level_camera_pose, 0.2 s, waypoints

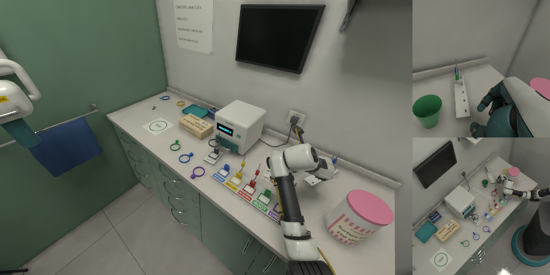R 409 507 420, 14 90 42, 99 -11 -9, 10, tips 15 29 124, 16 65 125, 6 44 74, -10 40 66, -21 40 59. Base. Camera 669, 0 64 77, 100 0 0
R602627355514590542599489491010t500500500i500500500m500500500r500500500l500500500 B500500500

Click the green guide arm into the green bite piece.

R603628356514590542599489491010i500500501 B515485472
